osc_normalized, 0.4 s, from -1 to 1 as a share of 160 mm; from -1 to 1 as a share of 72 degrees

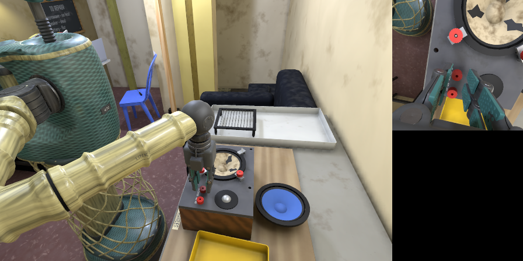R 689 -219 1041, 0 0 -100, 100 4 0, 29. Base. Camera 854 -664 1551, -30 78 -56, 95 31 -8

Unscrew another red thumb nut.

[0.114, 0.090, 0.114, 0.001, -0.002, -0.559, 0.47, 0.000, 0.000, 0.000]
